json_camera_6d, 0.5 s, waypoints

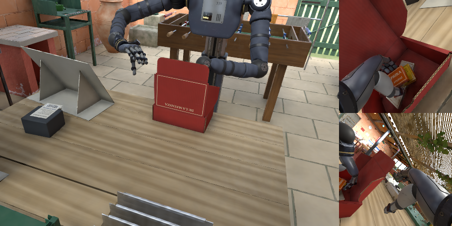R -133 -202 1087, 31 94 -14, 53 -29 -80, 93, tips 15 -7 124, 21 100 125, 4 101 126, -13 101 122, -27 98 106. L 67 -28 1179, -5 85 52, 66 -36 66, 61, tips 15 -9 124, 21 -85 125, 4 -85 125, -12 -85 121, -27 -85 109. Base. Camera 1422, 5 -85 -52
{"right": {"position": [-0.133, -0.202, 1.087], "rotation": [0.794, -0.170, 0.583, 0.525, -0.290, -0.800], "gripper": 0.093, "thumb": [0.015, -0.007, 0.124], "index": [0.021, 0.100, 0.125], "middle": [0.004, 0.101, 0.126], "ring": [-0.013, 0.101, 0.122], "little": [-0.027, 0.098, 0.106]}, "left": {"position": [0.067, -0.028, 1.179], "rotation": [-0.750, -0.379, 0.543, 0.660, -0.360, 0.660], "gripper": 0.061, "thumb": [0.015, -0.009, 0.124], "index": [0.021, -0.085, 0.125], "middle": [0.004, -0.085, 0.125], "ring": [-0.012, -0.085, 0.121], "little": [-0.027, -0.085, 0.109]}, "base": [0.000, 0.000, 0.000]}

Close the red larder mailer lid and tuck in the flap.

{"right": {"position": [-0.133, -0.202, 1.087], "rotation": [0.794, -0.170, 0.583, 0.525, -0.290, -0.800], "gripper": 0.092, "thumb": [0.015, -0.007, 0.124], "index": [0.021, 0.100, 0.126], "middle": [0.004, 0.101, 0.126], "ring": [-0.012, 0.101, 0.122], "little": [-0.028, 0.100, 0.105]}, "left": {"position": [0.068, -0.058, 1.160], "rotation": [-0.750, -0.379, 0.543, 0.660, -0.360, 0.660], "gripper": 0.067, "thumb": [0.015, -0.005, 0.124], "index": [0.021, -0.088, 0.125], "middle": [0.004, -0.088, 0.125], "ring": [-0.012, -0.088, 0.122], "little": [-0.027, -0.090, 0.109]}, "base": [0.000, 0.000, 0.000]}
